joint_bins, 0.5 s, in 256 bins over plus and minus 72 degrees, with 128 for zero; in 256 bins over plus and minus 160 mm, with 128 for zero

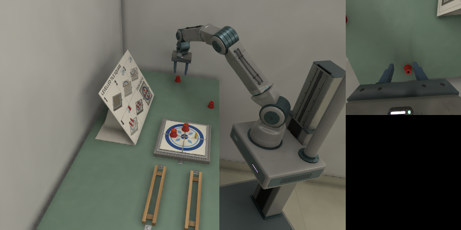R joints 46 46 -33 75 25 66 34, 323 -553 105, 0 0 -100, 91 -41 0, 52. Torso joints 499. Base. Camera 809 797 915, -26 -74 -62, -96 27 7

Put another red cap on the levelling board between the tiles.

143 144 136 103 126 134 102 121 128 128 128 128
